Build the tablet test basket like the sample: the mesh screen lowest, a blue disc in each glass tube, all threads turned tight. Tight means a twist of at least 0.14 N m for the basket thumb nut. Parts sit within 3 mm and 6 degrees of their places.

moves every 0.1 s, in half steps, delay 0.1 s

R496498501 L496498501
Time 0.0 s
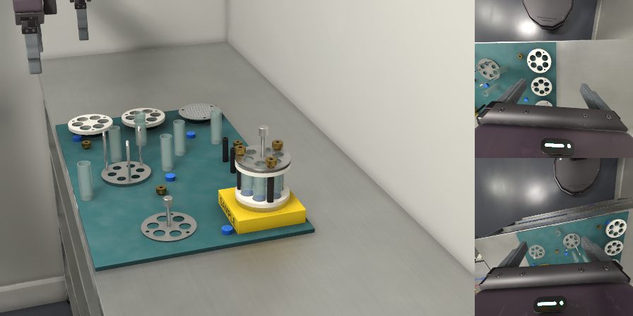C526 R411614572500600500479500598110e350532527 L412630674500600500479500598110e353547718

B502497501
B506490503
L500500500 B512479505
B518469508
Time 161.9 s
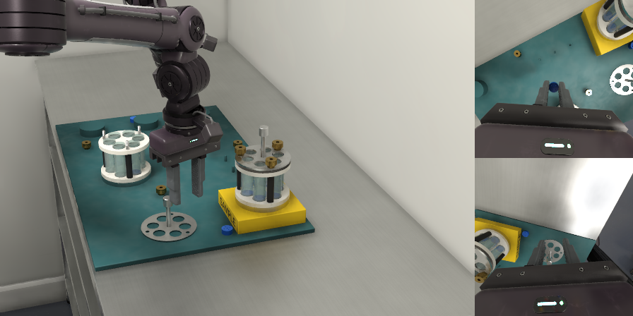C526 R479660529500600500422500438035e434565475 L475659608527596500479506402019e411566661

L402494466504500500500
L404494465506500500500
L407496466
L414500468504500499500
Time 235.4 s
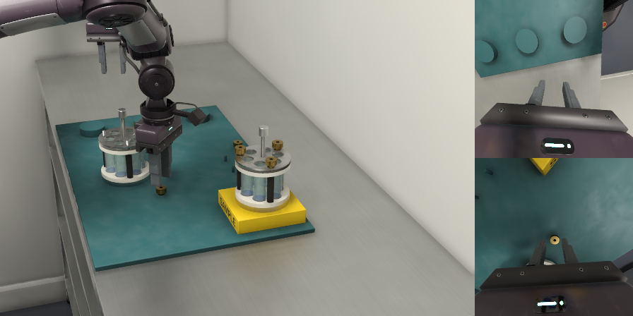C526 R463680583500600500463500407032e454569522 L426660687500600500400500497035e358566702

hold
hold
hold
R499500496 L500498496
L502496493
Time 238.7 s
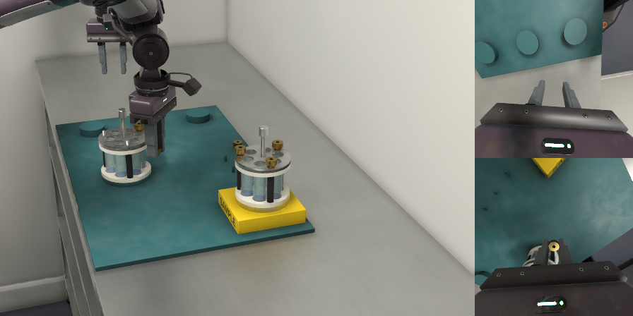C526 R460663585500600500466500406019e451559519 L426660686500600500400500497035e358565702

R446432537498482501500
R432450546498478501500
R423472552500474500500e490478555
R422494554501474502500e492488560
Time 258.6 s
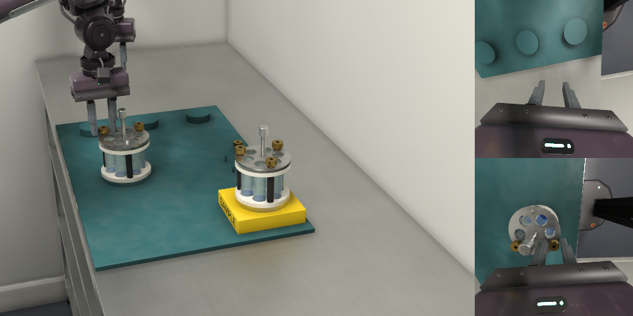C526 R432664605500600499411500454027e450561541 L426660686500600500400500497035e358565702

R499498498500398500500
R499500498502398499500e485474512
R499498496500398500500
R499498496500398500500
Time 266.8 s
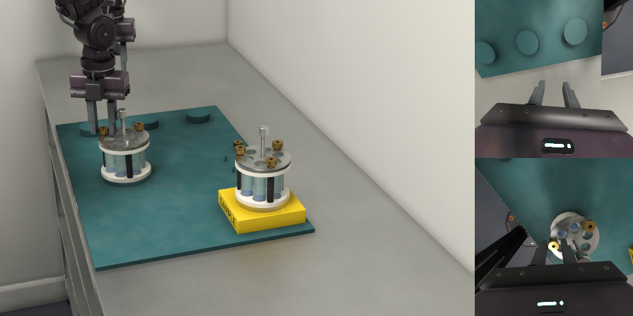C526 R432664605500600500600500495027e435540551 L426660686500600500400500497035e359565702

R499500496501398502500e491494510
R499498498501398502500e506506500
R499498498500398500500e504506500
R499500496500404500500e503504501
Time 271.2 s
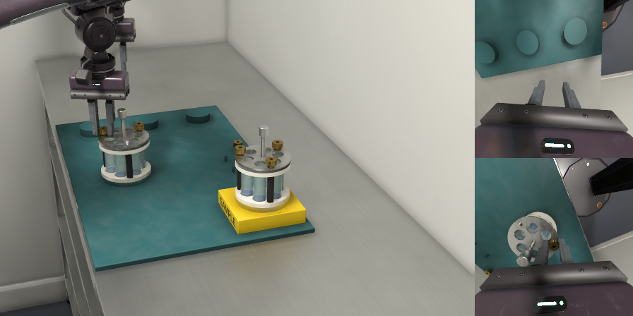C526 R432664605500600500401500517019e452566540 L426660686500600500400500497035e359565702

R499500496499596498510
R499500496500558500508
R499498496500520500500
hold
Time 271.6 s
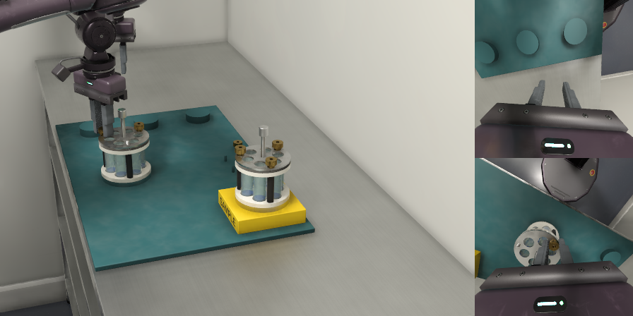C526 R432664605500600500425500566019e453569539 L426660686500600500400500497035e358565702

hold
hold
R497500499
hold
hold
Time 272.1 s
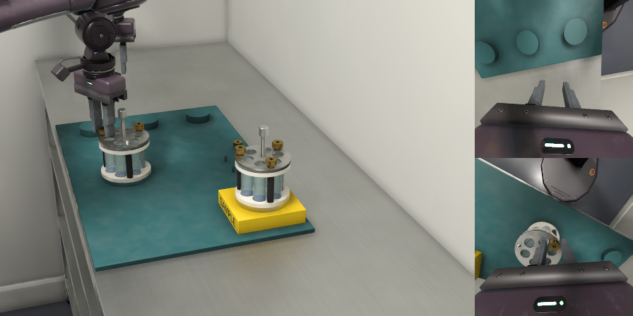C526 R432664605500600500425500566027e453569539 L426660686500600500400500497035e358565702

hold
R499480496e494476502 L514498486500494500497
R499458496e489452498 L535498472497486499500
R499432498e486448492 L559498457496478500500
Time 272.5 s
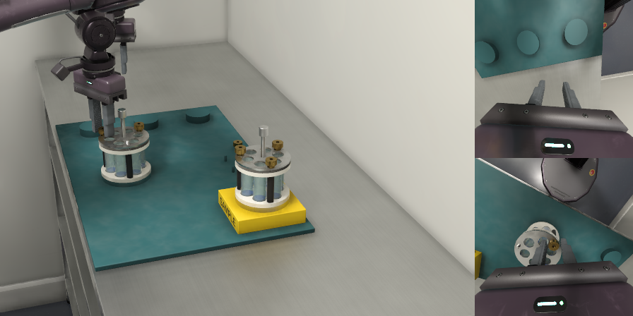C526 R432663605500600500425500566027e452567539 L428660686500600499400500495035e360565702

R503418490500498500508e483442483 L575498444496470500500
R520438463500486500500e489452457 L587498436495466498500
R538470435500474500500e496472431 L589498435495466498500
R547490419500466500500e499488417 L591496434495466498500
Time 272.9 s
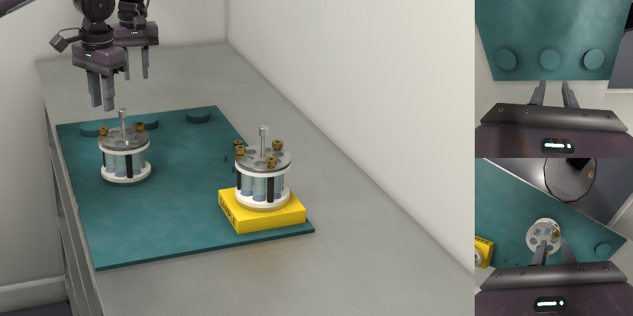C526 R435648600500600500420500560027e449554529 L446660673501600495404500471032e380564694

R549496414500464500500e497494416 L591496434495466498500
R549500414500464500500e492498415 L589500435494466496500
R547500414498464501500e487500419 L590502437496466495500
R547498414498464501500e482502423 L590504439496466495500
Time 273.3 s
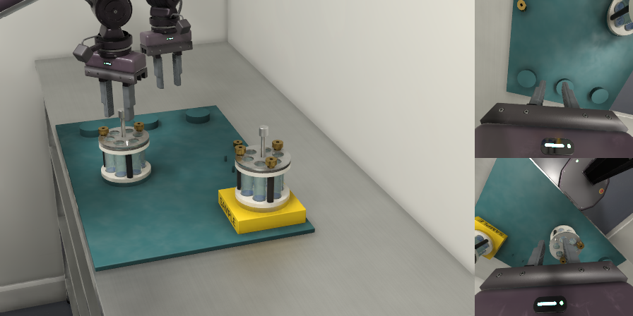C526 R445647584500600500408500540035e448553514 L464660661504600492413499450032e393566686

R549498414500464500500e479504425 L590508439495466493500
R549500414500464500500e476506430 L589516440495466493500
R548498416500462500500 L587524440496466495500
R548498416499462498500 L580536445496468495500
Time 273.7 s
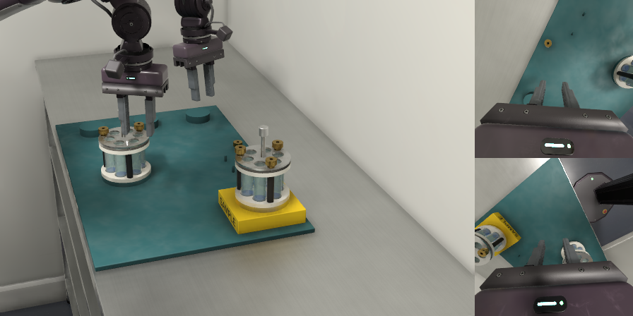C526 R457647565500600500401500514035e443554496 L485662648509599490429500429032e407572671

R550500416499464498500 L570548453498472494500
R550504416497464499500e478510457 L550556469499480496500
R547510419498464501500e481512465 L530554483499490496500
R546518423500464500500e484518469 L511540496500496496500
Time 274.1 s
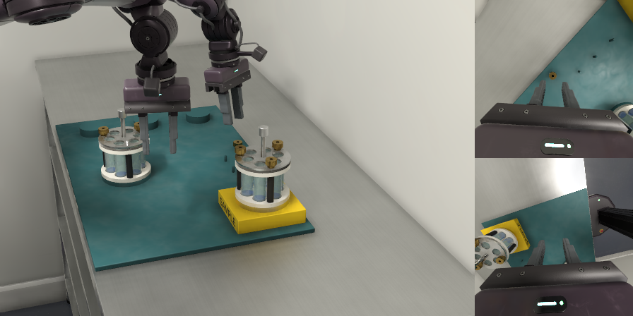C526 R470648544500600500402500482035e436558480 L502674636513599490446499416032e418587646

R542528429499466498500e486516473 L498526501
R531536446499474498500
R520540463499484498500 L492502503
R510534481499492498500e511528500
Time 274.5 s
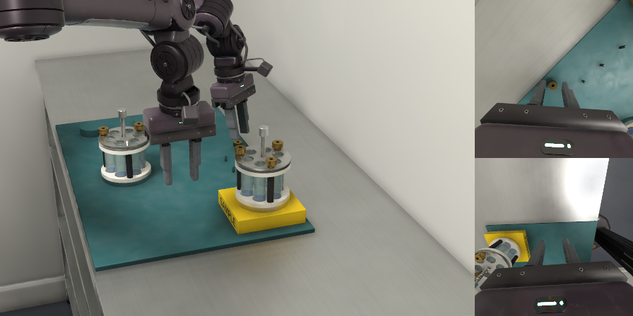C526 R478654531500600500407500463035e433561476 L503679636515598491447500415032e419590644

R502524495e511526502
hold
R496500501
R496498501500500500500
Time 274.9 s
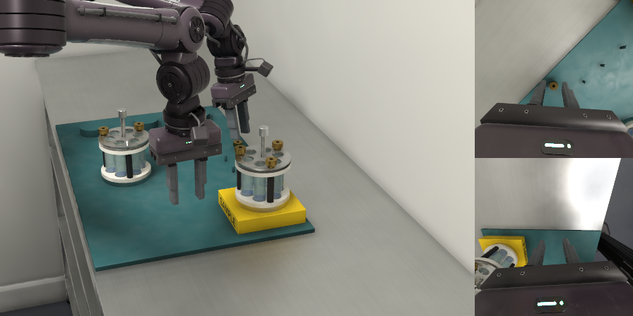C526 R480660528500600500409500459035e434565475 L504679636515598491447500415032e419590643

R496498501
hold
hold
L490498502
R495496504 L486500503
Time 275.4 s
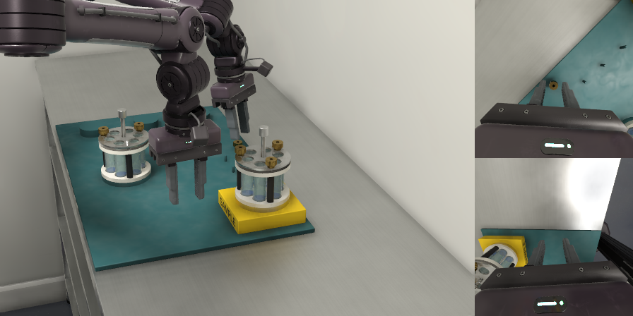C526 R480660528500600500409500459035e434565475 L503679636515598491447500415032e419590643

L485500506
hold
hold
L494498500
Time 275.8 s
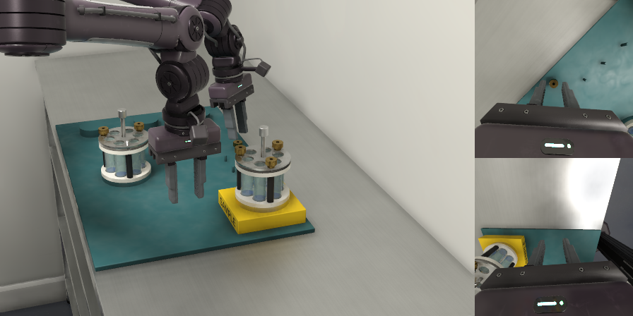C526 R479660529500600500409500459035e434565475 L502680637515598491447500415032e418589646

hold
L494504500
L492518501
L492526501
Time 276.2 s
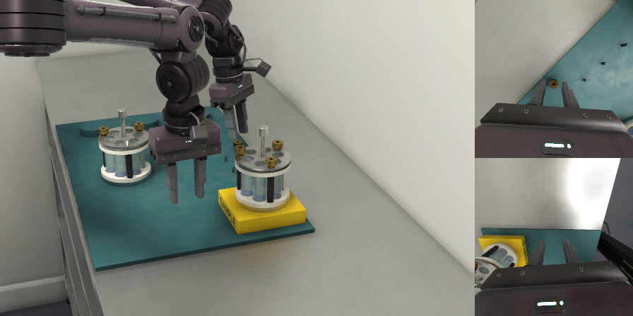C526 R479660529500600500409500459035e434565475 L503681636515598491447500415032e418591645

L494524500
L494518500
L492508501
R496498501 L490504502
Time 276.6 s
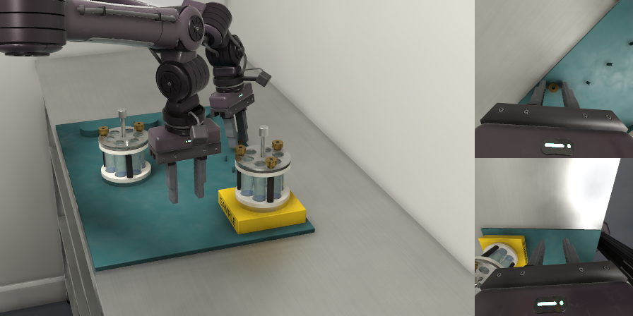C526 R479660529500600500409500459035e434565475 L503686636515598491447500415032e418594642

hold
hold
L492498503500500500468
hold
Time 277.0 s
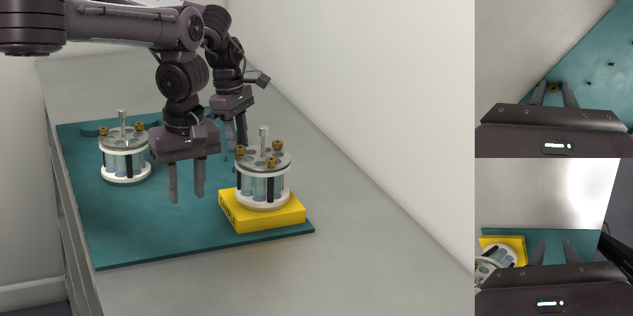C526 R479660529500600500409500459035e434565475 L502686636515598491447500415032e418594642

hold
hold
L492496501
hold
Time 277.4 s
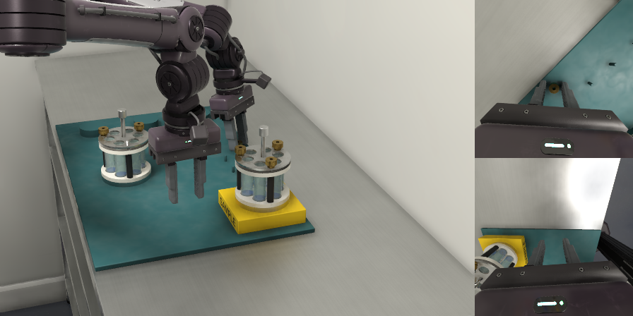C526 R479660529500600500409500459035e434565475 L503686636515598491447500415020e418595642

hold
hold
L491494499
L491480499
L489460500500498500500
